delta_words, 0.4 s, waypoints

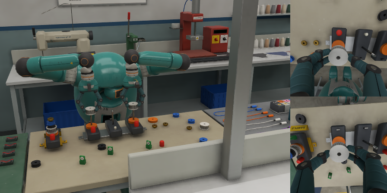R -268 540 1397, 0 100 0, 96 0 29, 39, tips 0 -28 145, 12 28 146, -12 28 146. L -67 541 1458, 0 100 -1, -96 0 -30, 39, tips 0 29 145, 12 -27 146, -12 -28 146. Base. Camera 688, 0 33 95, 100 1 0

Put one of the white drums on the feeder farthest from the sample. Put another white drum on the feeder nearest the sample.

R down 40 close 15t500516496i500487497m500488497 L right 1 down 39 away 1 close 15t500484496i500512497m500513497 B500500500
